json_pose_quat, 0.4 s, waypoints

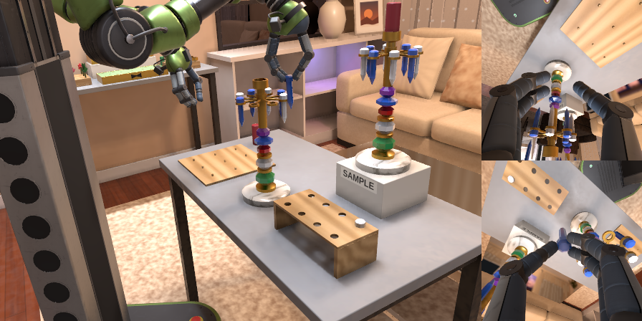R 473 22 363, 2 -1 -100, -94 35 -2, 12, tips 0 -14 145, 12 16 147, -12 15 146. L 220 239 269, 31 -14 -94, 42 91 0, 31, tips 0 25 145, 12 -24 147, -12 -24 147. Base. Camera 379 -888 538, -3 92 -39, 100 1 -7
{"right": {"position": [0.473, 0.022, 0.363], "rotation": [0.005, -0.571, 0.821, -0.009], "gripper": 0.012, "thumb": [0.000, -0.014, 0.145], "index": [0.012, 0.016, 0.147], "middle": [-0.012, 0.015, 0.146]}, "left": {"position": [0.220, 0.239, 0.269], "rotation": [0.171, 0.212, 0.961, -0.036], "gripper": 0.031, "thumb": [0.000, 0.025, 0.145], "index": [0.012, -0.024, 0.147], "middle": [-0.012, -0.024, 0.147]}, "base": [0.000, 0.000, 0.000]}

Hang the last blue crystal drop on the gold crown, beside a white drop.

{"right": {"position": [0.437, 0.084, 0.380], "rotation": [0.005, -0.602, 0.798, -0.006], "gripper": 0.000, "thumb": [0.000, -0.004, 0.141], "index": [0.012, 0.006, 0.143], "middle": [-0.012, 0.007, 0.144]}, "left": {"thumb": [0.000, 0.024, 0.146]}}
